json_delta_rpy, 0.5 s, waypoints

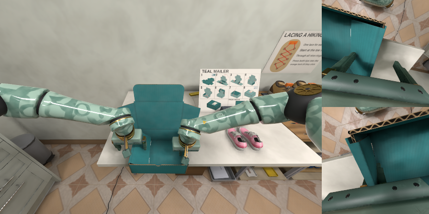R 454 -106 870, 14 0 -99, 1 100 0, 9. L 455 132 917, 13 -1 -99, -2 100 -1, 109. Base. Head 0 38. Camera 149 0 1395, 79 0 -61, 0 -100 0

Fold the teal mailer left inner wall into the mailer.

{"right": {"position": {"x": 0.3, "y": -0.1, "z": -3.6}, "rotation": {"roll": 0.0, "pitch": -0.7, "yaw": 0.3}, "grip": 0.00}, "left": {"position": {"x": 2.5, "y": -1.9, "z": -15.9}, "rotation": {"roll": 0.5, "pitch": 0.0, "yaw": -1.0}}, "base": {"forward": 0.1, "left": 0.0, "turn_left": 0.0}, "head": {"pan": 0.1, "tilt": 0.1}}
